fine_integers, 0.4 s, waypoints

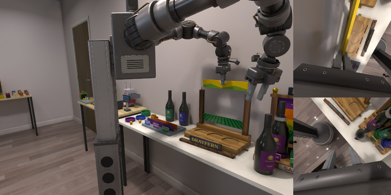R 506 -293 391, -4 34 -94, 99 10 0, 40. L 638 191 389, 8 6 -99, -82 -56 -10, 5. Base. Camera 20 -942 542, 9 98 -19, 99 -10 -4
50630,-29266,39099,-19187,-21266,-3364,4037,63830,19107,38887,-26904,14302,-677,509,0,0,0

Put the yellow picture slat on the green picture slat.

50667,-29178,39115,-19167,-21280,-3448,4037,63830,19107,37887,-26891,14287,-717,494,0,0,2
